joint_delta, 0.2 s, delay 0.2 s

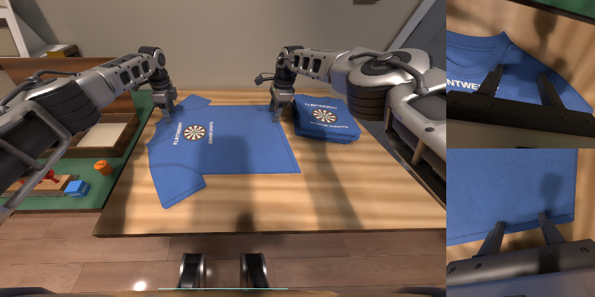R joints 93 9 -125 26 -57 78 -78, 628 -208 834, 0 0 -100, 100 1 0, 60. L joints 83 15 -81 32 81 -88 -73, 622 214 834, 0 0 -100, 100 1 0, 60. Torso joints 331. Base. Head 0 49. Camera 117 0 1202, 66 0 -75, 0 -100 0

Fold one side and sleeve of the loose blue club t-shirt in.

R485486502464503510484494 L497498500496499504498494 B500500500
